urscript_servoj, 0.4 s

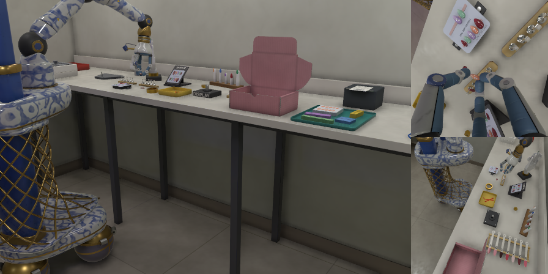R joints 32 43 -5 78 -2 70 -21, 456 -311 868, -21 4 -98, 94 -25 -22, 14, tips 0 -28 147, 8 4 147, -7 5 147. Torso joints 469. Base. Camera -1387 -1100 1153, 92 23 -30, 24 -97 -1
servoj([0.5645, 0.7552, -0.0896, 1.3619, -0.0331, 1.2254, -0.3623])
rq_move(229)
set_thumb([0.000, -0.028, 0.147])
set_index([0.008, 0.004, 0.147])
set_middle([-0.007, 0.005, 0.147])
set_torso([0.469])
set_base([0.000, 0.000, 0.0000])

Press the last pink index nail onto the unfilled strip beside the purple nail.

servoj([0.5498, 0.4740, -0.0924, 1.8776, 0.0297, 0.8493, -0.2764])
rq_move(234)
set_thumb([0.000, -0.027, 0.146])
set_index([0.007, 0.003, 0.146])
set_middle([-0.007, 0.004, 0.147])
